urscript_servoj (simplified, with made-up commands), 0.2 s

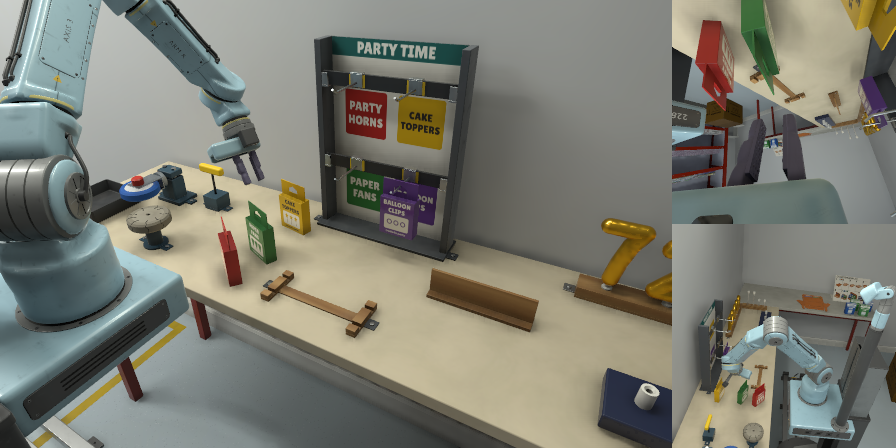R joints -34 40 -36 118 -25 48 111, 465 -42 196, -18 -52 -84, 94 -34 1, 21. Torso joints 586. Camera -190 -647 598, 73 45 -52, 52 -86 -3
servoj([-0.5965, 0.7031, -0.6241, 2.0668, -0.4412, 0.8329, 1.9335])
rq_move(181)
set_torso([0.586])

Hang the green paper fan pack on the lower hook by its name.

servoj([-0.6371, 0.7699, -0.6163, 2.0434, -0.4282, 0.8724, 1.9779])
